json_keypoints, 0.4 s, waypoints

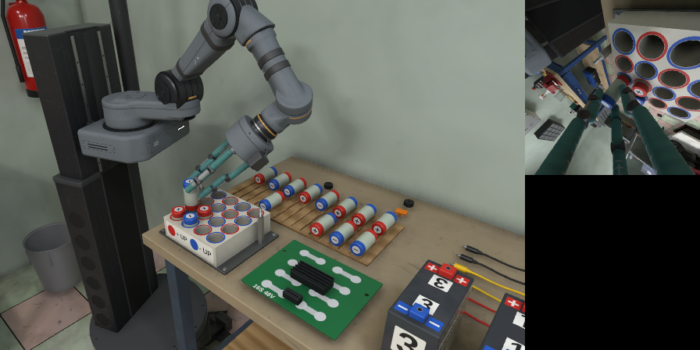R 373 -176 114, -68 -33 -66, 59 28 -75, 38. Base. Camera 816 -867 563, -33 82 -46, 93 37 0
{"arm": {"points": [454.9, -137.0, 192.5, 356.2, -184.2, 135.3, 390.4, -168.1, 91.9]}, "base": [0.0, 0.0, 0.000]}

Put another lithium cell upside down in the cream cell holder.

{"arm": {"points": [455.6, -137.0, 184.7, 359.8, -182.8, 124.0, 388.0, -169.4, 88.0]}, "base": [0.4, -0.3, 0.001]}
